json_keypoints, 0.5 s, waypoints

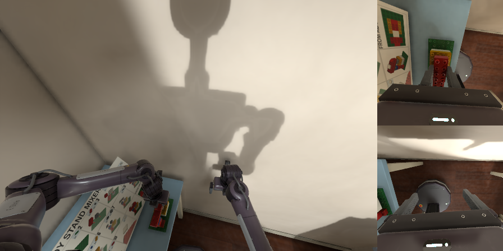R 421 -139 147, 0 0 -100, 0 -100 0, 110. L 346 180 126, 0 0 -100, -7 -100 0, 30. Base. Camera 138 10 872, 73 8 -68, 10 -99 0
{"right": {"points": [421.1, -138.9, 267.5, 420.9, -74.0, 147.4, 420.9, -204.0, 147.5]}, "left": {"points": [345.5, 179.6, 245.8, 343.9, 154.6, 125.7, 347.5, 204.9, 125.8]}, "base": [0.0, 0.0, 0.000]}

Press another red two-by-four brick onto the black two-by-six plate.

{"right": {"points": [420.6, -139.0, 267.6, 420.5, -74.0, 147.6, 420.5, -204.0, 147.6]}, "left": {"points": [345.0, 179.9, 233.2, 343.9, 160.9, 113.2, 346.6, 199.3, 113.3]}}
